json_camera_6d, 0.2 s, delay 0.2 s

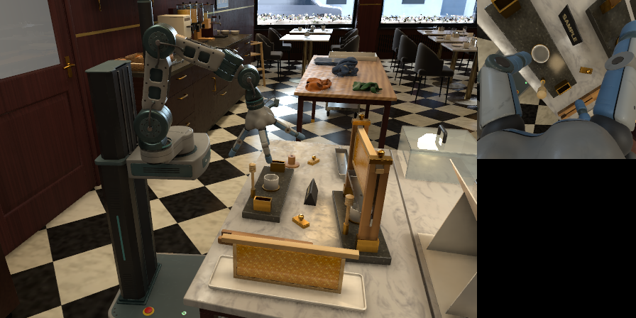R 100 -32 1298, 26 88 41, -1 42 -91, 124, tips 0 -71 158, 124 0 138, 0 72 158, -124 0 138. Base. Camera 712, -1 -91 -41
{"arm": {"position": [0.100, -0.032, 1.298], "rotation": [0.964, -0.234, -0.125, -0.015, 0.424, -0.906], "gripper": 0.124, "thumb": [0.000, -0.071, 0.158], "index": [0.124, 0.000, 0.138], "middle": [0.000, 0.072, 0.158], "ring": [-0.124, 0.000, 0.138]}, "base": [0.000, 0.000, 0.000]}

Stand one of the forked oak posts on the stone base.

{"arm": {"position": [0.068, -0.004, 1.213], "rotation": [0.939, -0.213, -0.271, -0.173, 0.389, -0.905], "gripper": 0.090, "thumb": [0.000, -0.051, 0.158], "index": [0.124, 0.000, 0.138], "middle": [0.000, 0.055, 0.158], "ring": [-0.124, 0.000, 0.138]}, "base": [0.000, 0.000, 0.000]}
